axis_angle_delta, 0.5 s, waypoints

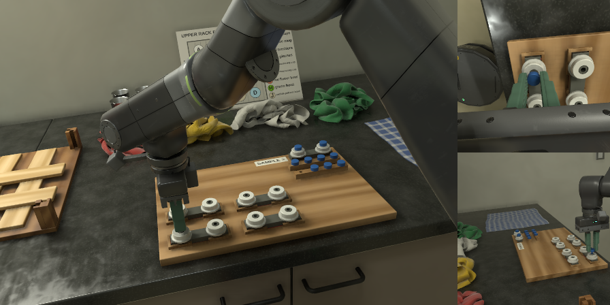R 466 463 929, 0 0 -100, 97 23 0, 17. Base. Camera -99 319 1375, 88 6 -48, 3 -100 -8

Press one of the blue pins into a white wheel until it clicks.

position: 0.0 0.0 -1.4; rotation: -0.40 0.49 0.77 0.3; gripper: 0.0
base: 0.0 0.0 0.0
